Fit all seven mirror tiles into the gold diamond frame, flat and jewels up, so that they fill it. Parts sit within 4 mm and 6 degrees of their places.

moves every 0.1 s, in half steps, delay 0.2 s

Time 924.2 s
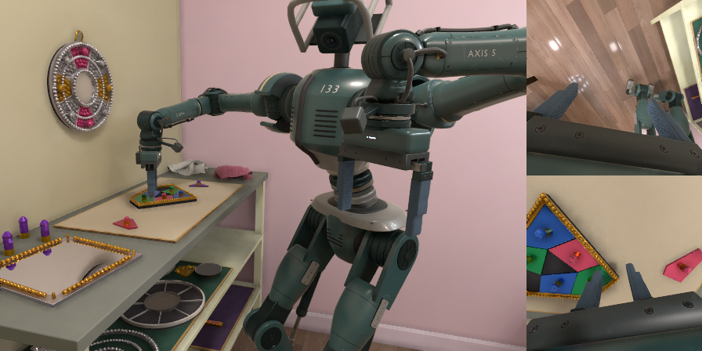C513 R417586544500600500515500401038e453519606 L546546386499600501442499582110e619487404

R477516399500498500500
R479514412
R485512429
R492510456
R497506481
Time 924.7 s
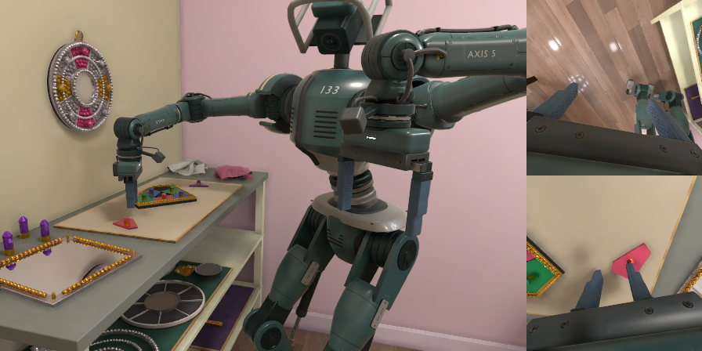C513 R412589518501600501517501401038e442523583 L546546386499600501442499582110e619487404

hold
R498500500498498500500
hold
R500500500500500500500
hold
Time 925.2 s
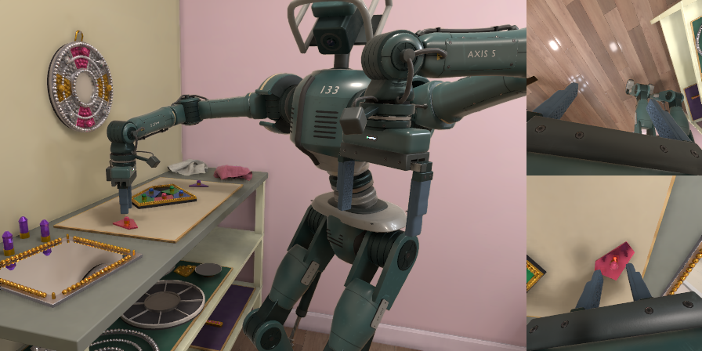C513 R411590514501600500517500402038e441524581 L546546386499600501442499582110e619487404

R500508500
R500518502
R500528502
R500534500
R500530500
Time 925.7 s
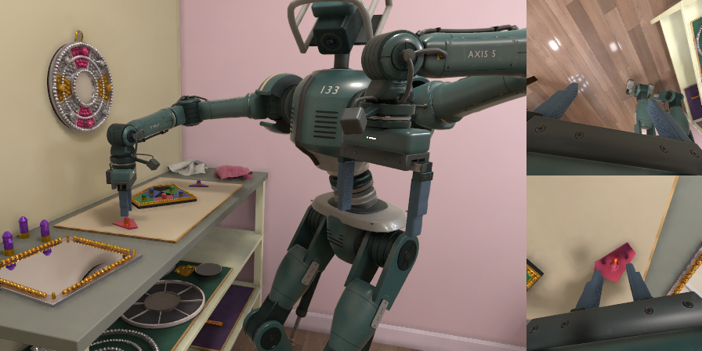C513 R411594514501600500517500401038e441525581 L546546386499600501442499582110e619487404

R500520500500500500471
R500510500
hold
hold
hold
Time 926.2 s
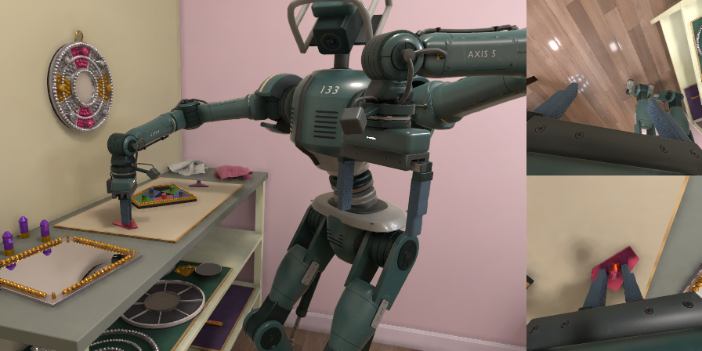C513 R411598514501600500517500401015e442527580 L546546386499600501442499582110e619487404

hold
R500494500
R499484504
R500464516500492500500
R501448533500482500500
R503448561500466500500
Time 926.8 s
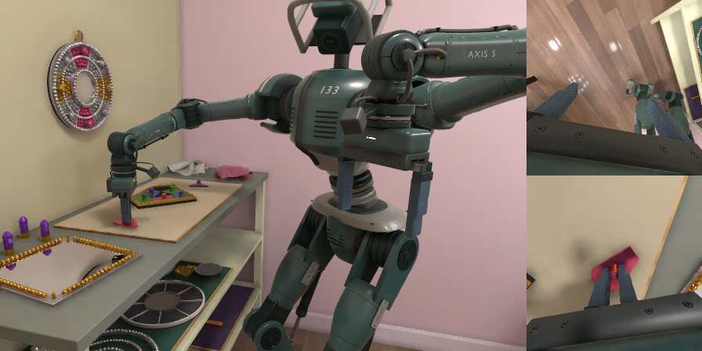C513 R411596515501600500518500402014e442525582 L546546386499600501442499582110e619487404

R505460590500452500500
R504476604500446500500
R504492606500442500500
R504500606500440500500
R504500608502440500500
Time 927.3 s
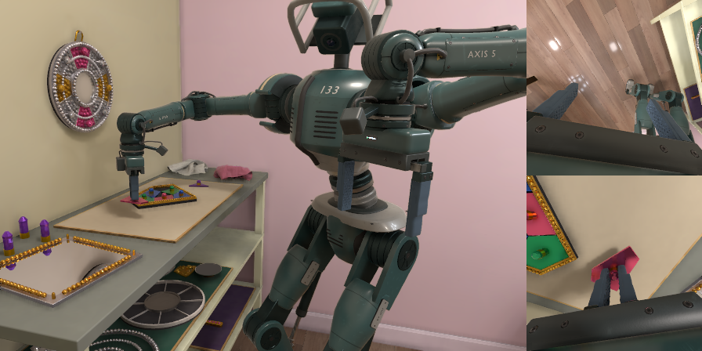C513 R411585536500600500555500416014e450520602 L546546386499600501442499582110e619487404

R503500610502442500500
R504500608500442498500
R504500608500440498500
R504502608500440500500
R504506608502440500500
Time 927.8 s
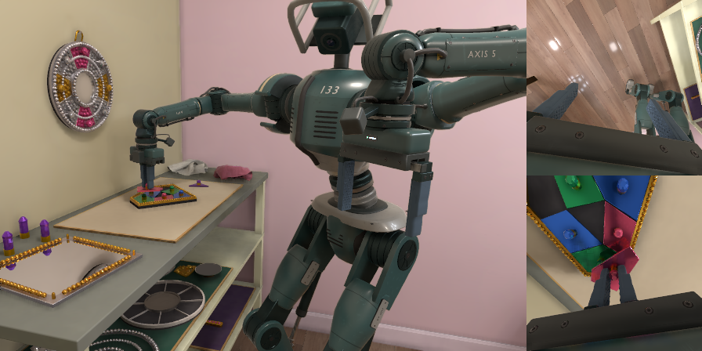C513 R412585566501600500591499459014e465516619 L546546386499600501442499582110e619487404

R504510606502442500500
R503516598500446500500
R504522581500454500500
R502522553502470500500
R502520527502484500500
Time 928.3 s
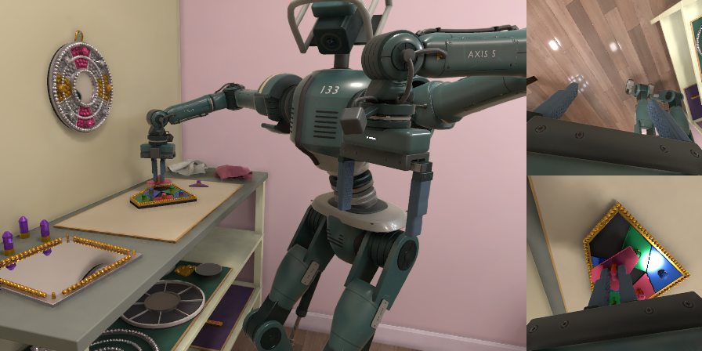C513 R412588594501600500599499511014e477512627 L546546386499600501442499582110e619487404

R500512510
R500506502
hold
hold
hold
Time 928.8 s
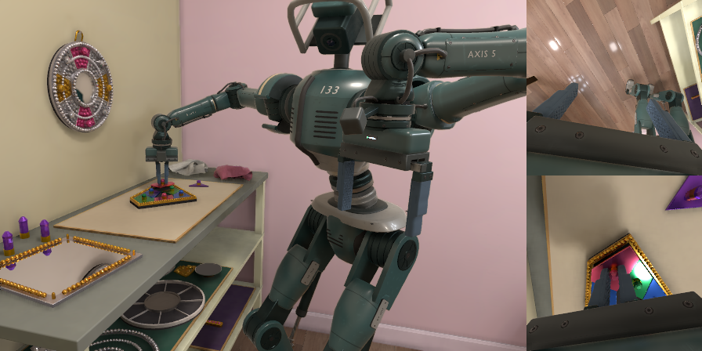C513 R412592599500600500598500521014e477512628 L546546386499600501442499582110e619487404

R500506498
R500512498498500498500
R500516500
R500514500500500500500
R500510500
R498508500
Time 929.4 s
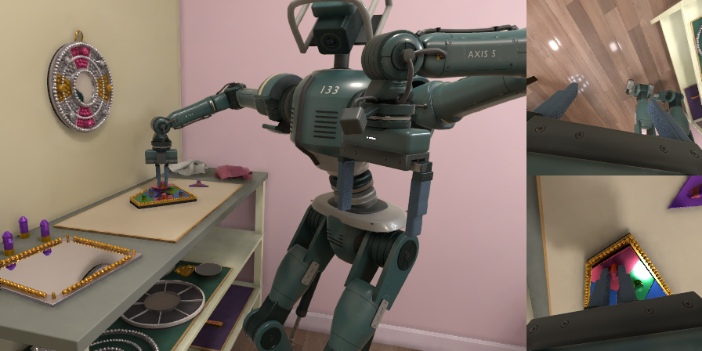C513 R413595599502600500598499521014e476512627 L546546386499600501442499582110e619487404

hold
R500502500
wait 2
R500500500500500500511
hold
R500498500
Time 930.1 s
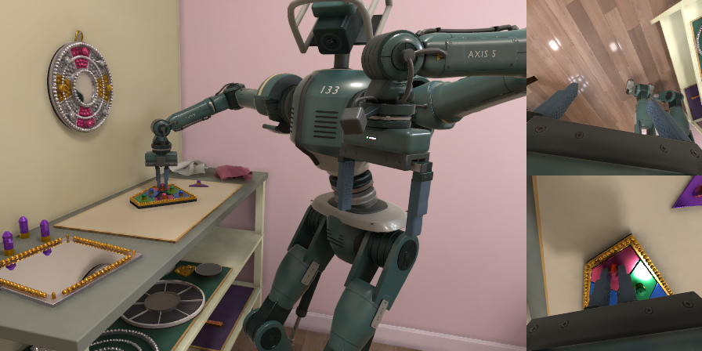C513 R412596599501600500598499521014e476512627 L546546386499600501442499582110e619487404

R502492502
R505472505e515500510
R512454512500498500513e526496514
R532454529e545494523
R550466544500498500500e565486528
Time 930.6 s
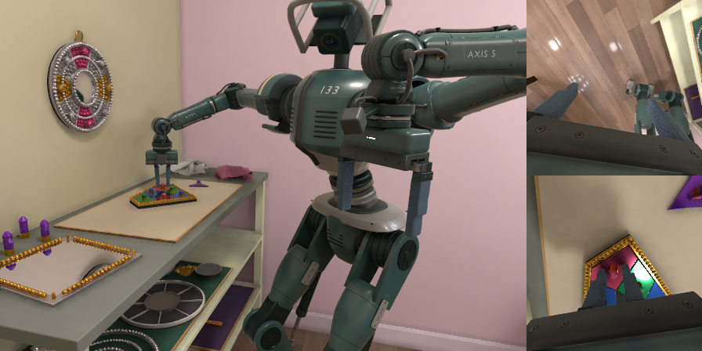C513 R413592600501600500598499521029e479512629 L546545386499600501442499582110e619487404

R562482556500496500500e573482527
R568498561500494500500e575484524
R567508563
R566514561498496498500
R561518554500496498500
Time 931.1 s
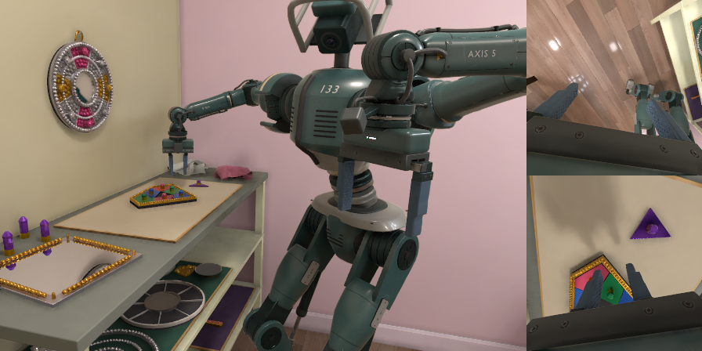C513 R428586614500600500597500525038e498508636 L546546386499600501442499582110e619487404

R548516544500498500500
R528512527500498500500
R512506512
hold
hold
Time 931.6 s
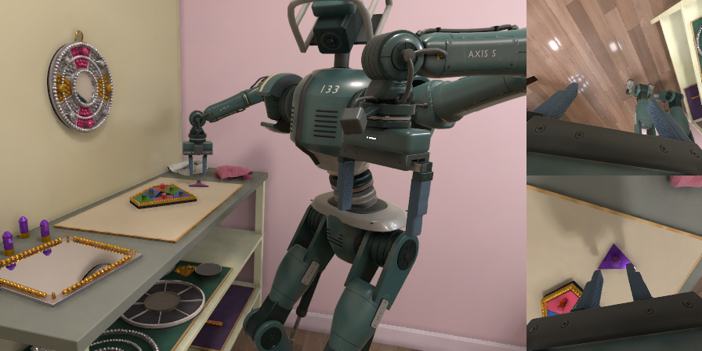C513 R440590625501600499596500527038e508505637 L546546386499600501442499582110e619487404

hold
R498508500
R498518500
R500528500e494514501
R500532500e492514501
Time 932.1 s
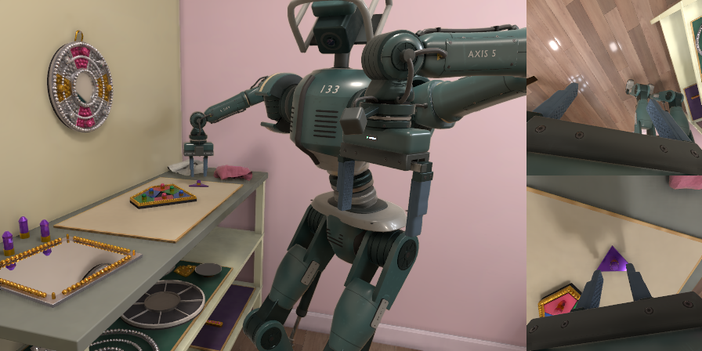C513 R440592626501600499596499527038e507505637 L546546386499600501442499582110e619487404

R500528500
R500520500500500500471
R500510500
R500504500
hold
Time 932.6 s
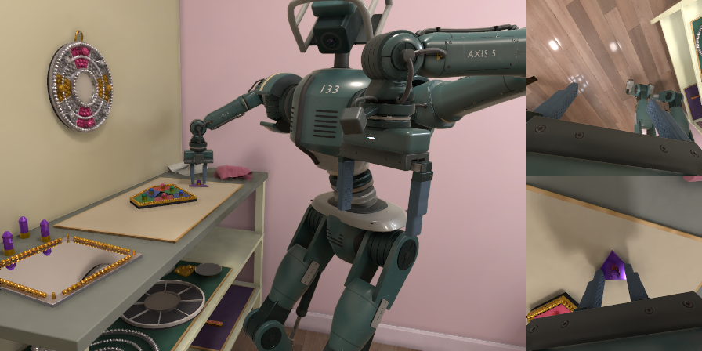C513 R440598626501600499596499527023e505507637 L546546386499600501442499582110e619487404

hold
hold
R500494500
R500484498
R497466491500508500500
R491450482500518500500
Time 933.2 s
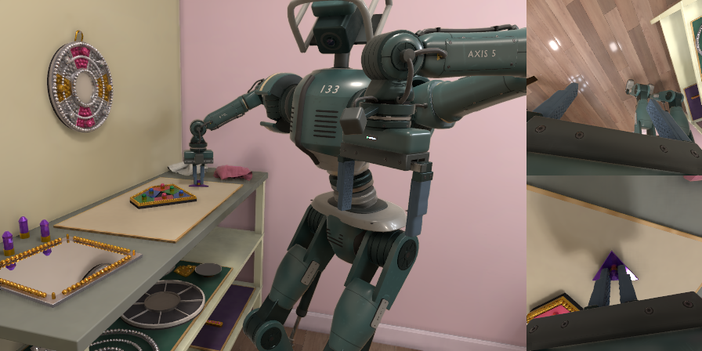C513 R440597626501600499596499527014e506507637 L546546386499600501442499582110e619487404

R482448469500532500500
R476458456500546500500e484498498
R474476447500554500500e476508498
R472492445500556500500
R472500445500556500500
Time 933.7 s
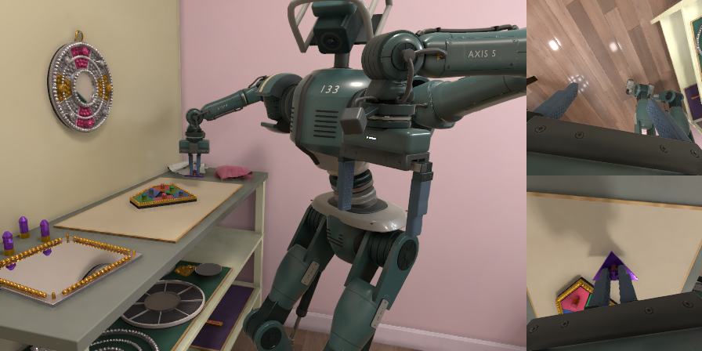C513 R436586617501600500600499499014e504506636 L546546386499600501442499582110e619487404

R472502443500556500500
R472500445500556502500
R472500445500558502500
R470500445500558500500e455516487
R472502445498556500500e456516485
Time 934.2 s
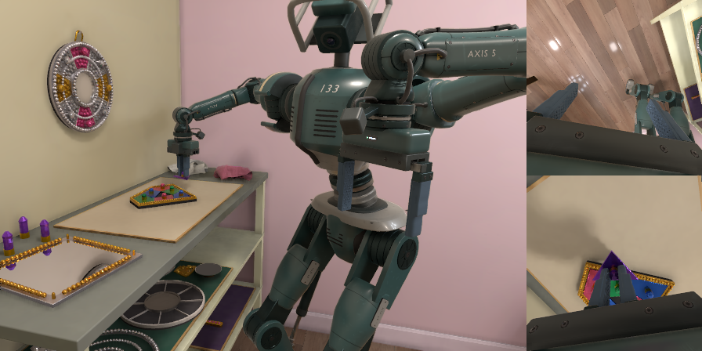C513 R429585602500600500585500448014e492507634 L546546386499600501442499582110e619487404

R472504445498556500500e454516483
R472510445500558500500
R472516445500556500500
R475520452500550500500
R481522465500538500500
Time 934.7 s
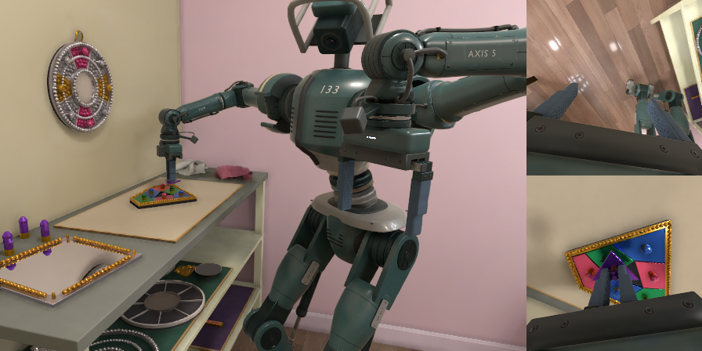C513 R421587587501600500546499411014e478512628 L546545386499600500442499582110e619487404

R489520476500524500500
R496514489500512500500
R498506498
hold
hold
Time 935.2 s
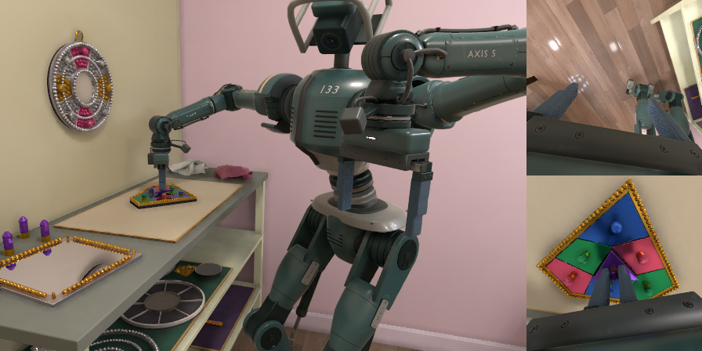C513 R418592579501600500522500402014e473514625 L546546386499600501442499582110e619487404

R500506500
R500512500
R500516500
R500514500
R500512500
